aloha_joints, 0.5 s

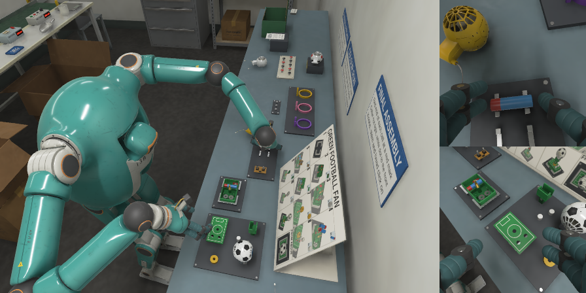R joints 24 71 -6 133 -100 67 -89, 408 -215 153, 41 50 -77, 77 -64 -1, 68, tips 0 -43 146, 12 42 146, -12 42 146. L joints 96 33 -102 62 -100 93 41, 565 257 32, -1 61 -79, 98 -14 -12, 58, tips 0 38 145, 12 -36 147, -12 -37 146. Torso joints 471. Base. Camera 618 -634 936, -20 67 -72, 97 23 -6
[1.678, 0.578, -1.788, 1.087, -1.750, 1.615, 0.714, 0.46, 0.000, 0.038, 0.145, 0.012, -0.036, 0.147, -0.012, -0.037, 0.146, 0.422, 1.240, -0.097, 2.323, -1.744, 1.175, -1.545, 0.54, 0.000, -0.043, 0.146, 0.012, 0.042, 0.146, -0.012, 0.042, 0.146, 0.471, 0.000, 0.000, 0.000]

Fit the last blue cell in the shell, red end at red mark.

[1.678, 0.578, -1.788, 1.087, -1.750, 1.614, 0.714, 0.35, 0.000, 0.034, 0.146, 0.012, -0.027, 0.147, -0.012, -0.030, 0.148, 0.422, 1.240, -0.097, 2.323, -1.744, 1.175, -1.545, 0.54, 0.000, -0.043, 0.146, 0.012, 0.042, 0.147, -0.012, 0.042, 0.147, 0.471, 0.000, 0.000, 0.000]
